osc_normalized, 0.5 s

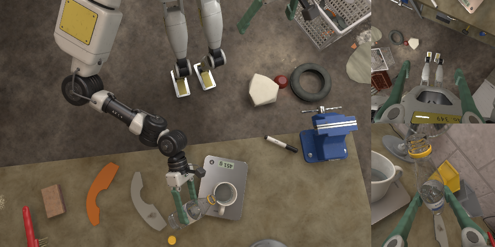R 801 -291 119, 94 -6 -34, 23 -63 74, 54. L 350 60 401, 0 0 -100, 0 -100 0, 124. Camera 676 -266 1045, -18 6 -98, 30 96 0

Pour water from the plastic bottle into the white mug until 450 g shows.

[-0.246, 0.002, 0.045, 0.523, 0.181, 0.003, 0.16, 0.000, 0.000, 0.000, 0.000, 0.000, 0.000, -1.00]
